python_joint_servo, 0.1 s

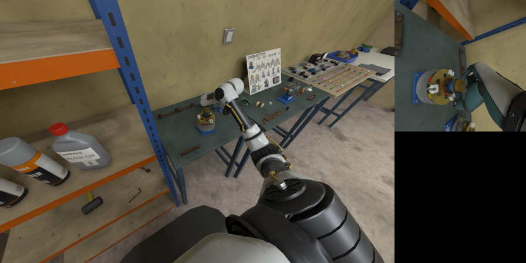R joints 27 42 101 55 -80 -48, 550 -410 145, 32 -27 -91, 64 77 0, 16, tips 16 25 107, 17 68 107, 7 43 64, -9 41 57, -21 40 52. Torso joints 360. Base. Head -31 46. Camera 74 -47 611, 57 -36 -73, -52 -85 1
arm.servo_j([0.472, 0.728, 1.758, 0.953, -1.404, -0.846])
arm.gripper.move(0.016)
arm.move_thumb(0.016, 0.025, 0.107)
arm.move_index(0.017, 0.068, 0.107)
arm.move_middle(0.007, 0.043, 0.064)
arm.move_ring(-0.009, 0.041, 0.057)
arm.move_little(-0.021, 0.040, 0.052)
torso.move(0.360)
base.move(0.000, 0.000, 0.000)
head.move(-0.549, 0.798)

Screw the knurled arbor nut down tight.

arm.servo_j([0.514, 0.600, 1.765, 0.622, -1.522, -0.375])
arm.gripper.move(0.001)
arm.move_thumb(0.019, 0.036, 0.103)
arm.move_index(0.019, 0.057, 0.103)
arm.move_middle(0.007, 0.044, 0.063)
arm.move_ring(-0.010, 0.042, 0.056)
